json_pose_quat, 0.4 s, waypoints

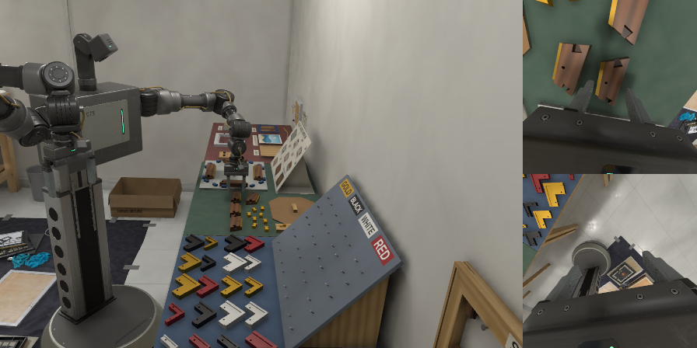R 450 -374 1172, 0 0 -100, 0 -100 0, 110. L 410 473 856, 0 0 -100, -83 -56 0, 56. Base. Camera 1412 -1010 1643, -47 80 -37, 85 52 5
{"right": {"position": [0.450, -0.374, 1.172], "rotation": [0.000, 1.000, 0.000, -0.001], "gripper": 0.110}, "left": {"position": [0.410, 0.473, 0.856], "rotation": [0.002, -0.882, 0.471, 0.000], "gripper": 0.056}, "base": [0.000, 0.000, 0.000]}

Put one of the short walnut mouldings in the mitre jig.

{"left": {"position": [0.411, 0.474, 0.815], "rotation": [0.000, -0.882, 0.471, -0.002]}}
